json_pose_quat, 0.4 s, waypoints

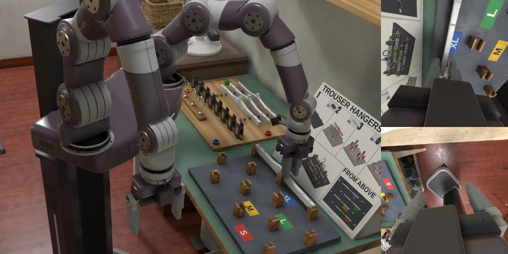R 311 -278 211, 0 0 -100, -52 -85 0, 94. L 486 210 91, 1 1 -100, -63 -77 -1, 23. Base. Camera 693 -936 931, -36 76 -53, 89 46 6
{"right": {"position": [0.311, -0.278, 0.211], "rotation": [0.001, -0.962, 0.271, 0.003], "gripper": 0.094}, "left": {"position": [0.486, 0.210, 0.091], "rotation": [0.006, -0.942, 0.337, -0.003], "gripper": 0.023}, "base": [0.000, 0.000, 0.000]}

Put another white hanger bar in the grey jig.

{"right": {"rotation": [0.001, -0.962, 0.271, 0.002]}, "left": {"position": [0.464, 0.238, 0.177], "rotation": [0.003, -0.940, 0.342, 0.001]}, "base": [-0.001, 0.000, 0.000]}
